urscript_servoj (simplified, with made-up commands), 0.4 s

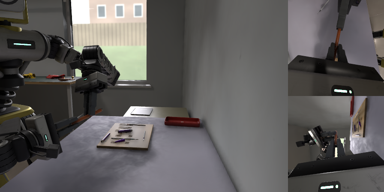R joints -2 19 1 101 -67 74 -3, 393 -109 140, 22 97 10, 20 6 -98, 8. L joints 59 21 -63 111 -118 84 -30, 406 -40 156, 17 -44 -88, -92 24 -30, 11. Torso joints 363. Base. Camera 780 -617 334, -31 93 -19, 95 31 0
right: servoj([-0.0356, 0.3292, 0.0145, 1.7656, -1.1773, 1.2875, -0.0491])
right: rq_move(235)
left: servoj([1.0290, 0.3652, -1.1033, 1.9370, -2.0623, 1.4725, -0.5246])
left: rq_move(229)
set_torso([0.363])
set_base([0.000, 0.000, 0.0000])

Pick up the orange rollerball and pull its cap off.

right: servoj([-0.0353, 0.3295, 0.0144, 1.7654, -1.1786, 1.2877, -0.0490])
right: rq_move(255)
left: servoj([1.0133, 0.4056, -1.0697, 1.9551, -2.0441, 1.4832, -0.5573])
left: rq_move(255)
set_base([0.000, 0.000, 0.0002])
